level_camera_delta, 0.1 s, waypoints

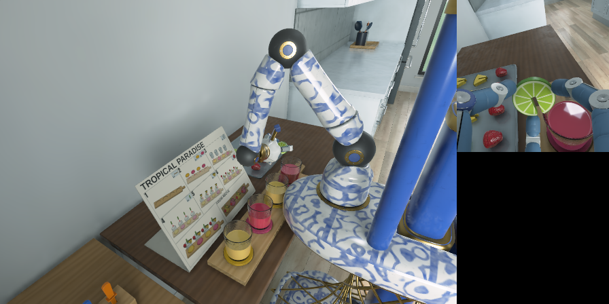R 185 521 876, 56 36 75, 45 63 -63, 47, tips 0 -30 146, 27 17 147, -28 16 146. Base. Camera 691, -2 52 85, 100 4 0

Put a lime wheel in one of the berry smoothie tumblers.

R502517497501500501485t500506498i493495498m506496498 B500500500
